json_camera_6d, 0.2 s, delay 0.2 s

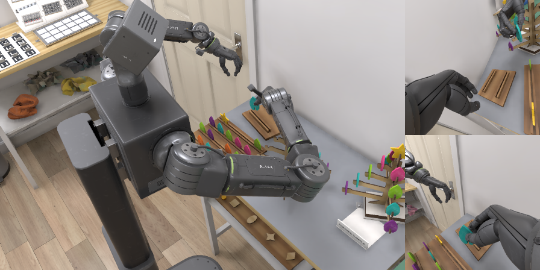R 187 -114 1443, -44 32 84, 56 -63 53, 0, tips 11 33 104, 17 46 106, 4 46 105, -10 61 102, -23 63 92. L 112 -239 1626, 21 82 53, -97 10 24, 14, tips 10 -28 104, 18 -55 105, 3 -54 105, -10 -61 102, -23 -63 92. Base. Camera 1139, -13 -72 -69
{"right": {"position": [0.187, -0.114, 1.443], "rotation": [-0.703, -0.705, -0.097, 0.561, -0.632, 0.535], "gripper": 0.000, "thumb": [0.011, 0.033, 0.104], "index": [0.017, 0.046, 0.106], "middle": [0.004, 0.046, 0.105], "ring": [-0.010, 0.061, 0.102], "little": [-0.023, 0.063, 0.092]}, "left": {"position": [0.112, -0.239, 1.626], "rotation": [-0.144, 0.558, -0.817, -0.967, 0.096, 0.235], "gripper": 0.014, "thumb": [0.010, -0.028, 0.104], "index": [0.018, -0.055, 0.105], "middle": [0.003, -0.054, 0.105], "ring": [-0.010, -0.061, 0.102], "little": [-0.023, -0.063, 0.092]}, "base": [0.000, 0.000, 0.000]}

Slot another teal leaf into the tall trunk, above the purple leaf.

{"right": {"position": [0.276, -0.081, 1.374], "rotation": [-0.738, -0.622, -0.261, 0.397, -0.713, 0.578], "gripper": 0.000, "thumb": [0.012, 0.041, 0.102], "index": [0.017, 0.042, 0.104], "middle": [0.004, 0.042, 0.104], "ring": [-0.010, 0.061, 0.102], "little": [-0.023, 0.063, 0.092]}, "left": {"position": [0.112, -0.239, 1.627], "rotation": [-0.144, 0.558, -0.817, -0.967, 0.096, 0.235], "gripper": 0.014, "thumb": [0.010, -0.028, 0.104], "index": [0.018, -0.055, 0.105], "middle": [0.003, -0.054, 0.105], "ring": [-0.010, -0.062, 0.102], "little": [-0.023, -0.064, 0.092]}, "base": [0.000, 0.000, 0.000]}
